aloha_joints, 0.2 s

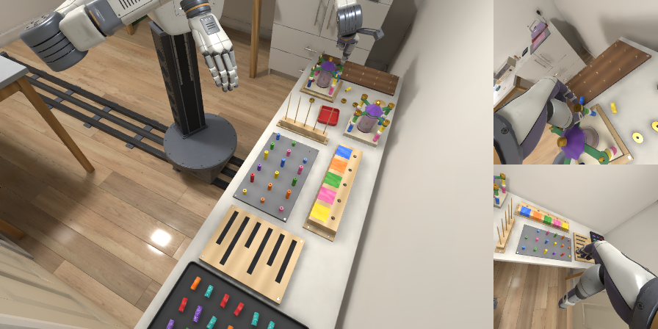R joints 90 46 -69 123 -115 98 -110, 504 -149 1089, 0 0 -100, 100 0 0, 96, tips 15 -12 123, 21 106 124, 4 106 125, -13 107 122, -28 104 102. L joints 87 57 -96 94 68 -112 146, 514 423 917, 1 0 -100, 35 -94 1, 6, tips 15 -33 124, 15 -63 125, 7 -45 63, -10 -43 56, -22 -42 51. Torso joints 674. Base. Camera 1014 -471 1517, -44 38 -81, 61 79 4
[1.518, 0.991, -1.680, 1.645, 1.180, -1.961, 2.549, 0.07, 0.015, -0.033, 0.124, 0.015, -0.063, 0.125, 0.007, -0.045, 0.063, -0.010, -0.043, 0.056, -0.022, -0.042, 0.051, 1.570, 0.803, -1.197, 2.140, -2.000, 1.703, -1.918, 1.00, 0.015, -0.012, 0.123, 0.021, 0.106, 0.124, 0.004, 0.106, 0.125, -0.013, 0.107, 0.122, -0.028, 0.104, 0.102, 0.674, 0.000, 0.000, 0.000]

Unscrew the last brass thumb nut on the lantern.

[1.611, 0.964, -1.807, 1.597, 1.288, -1.936, 2.629, 0.00, 0.018, -0.049, 0.119, 0.018, -0.047, 0.120, 0.007, -0.044, 0.063, -0.010, -0.044, 0.055, -0.021, -0.041, 0.051, 1.580, 0.804, -1.206, 2.139, -1.995, 1.699, -1.915, 1.00, 0.015, -0.012, 0.123, 0.021, 0.106, 0.124, 0.004, 0.106, 0.125, -0.013, 0.107, 0.122, -0.028, 0.104, 0.102, 0.673, 0.000, 0.000, 0.000]
